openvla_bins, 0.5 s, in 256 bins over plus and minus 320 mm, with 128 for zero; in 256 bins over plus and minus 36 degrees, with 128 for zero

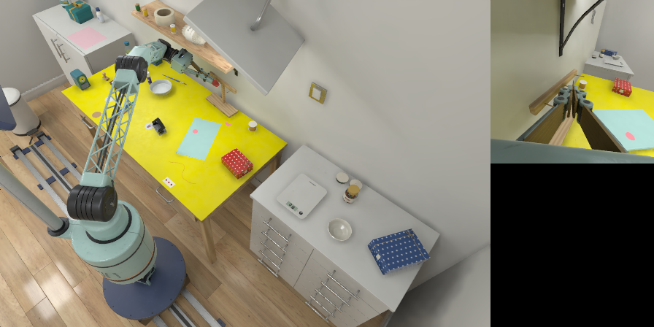R -215 -510 1895, 84 54 6, -43 74 -52, 0. Base. Camera 1445, 1 -59 -81

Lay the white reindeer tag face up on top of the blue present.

128 128 128 128 128 128 72 128 128 128
